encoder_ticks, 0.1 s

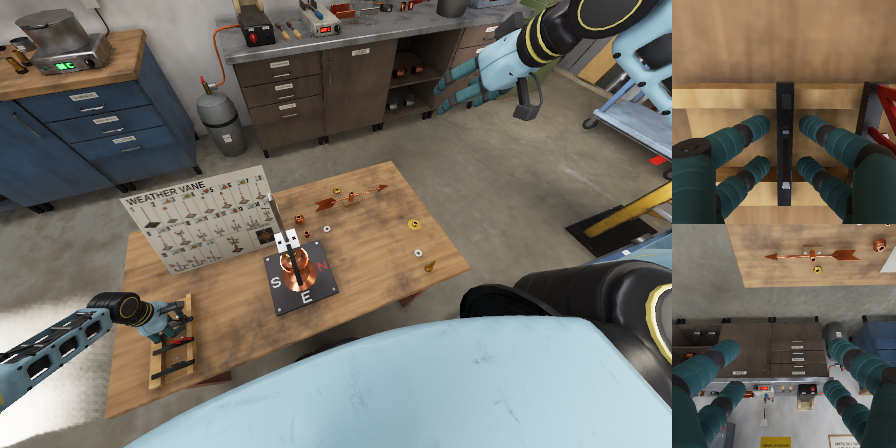R joints 104 96 -75 123 87 -81 -63, 454 -398 552, 62 0 -79, 0 100 0, 65, tips 19 -41 131, 19 41 131, -19 40 131, -19 -40 131. L joints 40 60 -83 75 73 -48 21, 393 408 34, -1 0 -100, -100 -2 1, 21, tips 19 19 131, 19 -18 131, -19 -19 131, -19 19 131. Torso joints 796. Base. Camera 118 -24 783, 51 -18 -84, -34 -94 0
3235,3140,1194,3448,3040,1122,1337,65,19,-41,131,19,41,131,-19,40,131,-19,-40,131,2500,2732,1100,2904,2878,1496,2288,21,19,19,131,19,-18,131,-19,-19,131,-19,19,131,796,0,0,2048

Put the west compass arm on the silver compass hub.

3235,3140,1193,3448,3040,1122,1337,65,19,-41,131,19,41,130,-19,40,131,-19,-40,131,2500,2731,1100,2904,2875,1497,2290,16,19,14,131,19,-14,131,-19,-14,131,-19,15,131,796,0,0,2048
